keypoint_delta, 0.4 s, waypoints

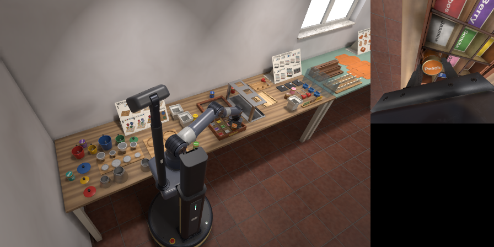R 452 1439 1376, 9 98 18, -88 0 48, 49. Base. Camera 1510, 1 72 70, 100 -1 0

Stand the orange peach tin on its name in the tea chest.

R500501500491501505508501496 B500500500
